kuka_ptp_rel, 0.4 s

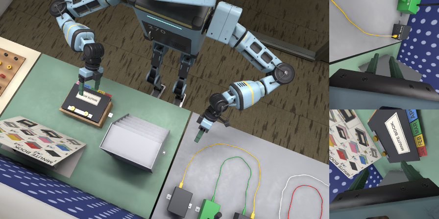R joints 79 56 -67 128 -139 82 171, 502 -239 205, 65 2 -76, -74 25 -63, 90. L joints 59 76 -57 126 37 -53 -35, 495 347 165, 73 -8 -68, 68 -8 73, 30. Torso joints 483. Base. Camera 793 277 1324, -30 -11 -95, -41 91 2

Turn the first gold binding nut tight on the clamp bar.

END
